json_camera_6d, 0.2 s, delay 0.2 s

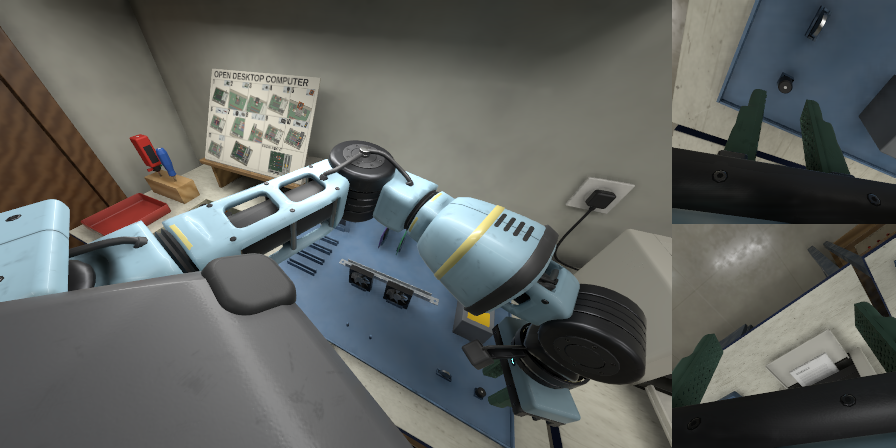R 402 234 -98, 0 75 66, -66 -50 56, 110. L 261 265 368, 0 75 66, 25 -64 73, 30. Base. Head 49 41. Camera 511, 0 -75 -66
{"right": {"position": [0.402, 0.234, -0.098], "rotation": [-0.752, 0.437, -0.493, -0.659, -0.497, 0.564], "gripper": 0.110}, "left": {"position": [0.261, 0.265, 0.368], "rotation": [-0.967, -0.168, 0.191, 0.255, -0.636, 0.728], "gripper": 0.030}, "base": [0.000, 0.000, 0.000], "head": [0.851, 0.721]}

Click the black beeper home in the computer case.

{"right": {"position": [0.402, 0.234, -0.098], "rotation": [-0.752, 0.437, -0.493, -0.659, -0.497, 0.564], "gripper": 0.110}, "left": {"position": [0.259, 0.296, 0.396], "rotation": [-0.969, -0.164, 0.184, 0.246, -0.637, 0.730], "gripper": 0.030}, "base": [0.000, 0.000, 0.000], "head": [0.850, 0.721]}
